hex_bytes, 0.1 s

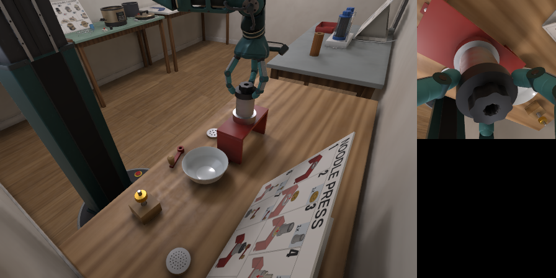R 100 311 606, -12 97 -21, -44 -24 -86, 63, tips 0 -41 152, 34 20 152, -34 19 152. Base. Camera 526, -3 64 77, 100 5 0

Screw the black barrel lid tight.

8017FB8007E4747A86AD9800800800800800800800800800800800800
